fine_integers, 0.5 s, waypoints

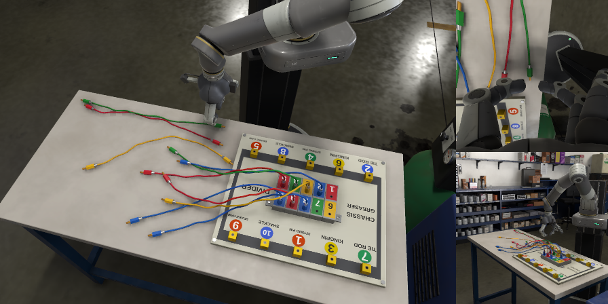R 184 -283 69, -4 3 -100, -87 49 5, 22, tips 0 -24 158, 30 123 159, 0 22 160, -30 124 157. Base. Camera 910 -408 919, -55 12 -83, 22 97 0
18352,-28266,6939,15776,-26903,-661,2236,0,-2378,15775,3034,12278,15877,0,2188,15975,-3035,12443,15665,0,0,0

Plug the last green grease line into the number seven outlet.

18397,-28441,652,16740,-26266,-694,2225,0,-2396,15726,3034,12527,15635,0,2208,15991,-3034,12425,15691,1,1,-1
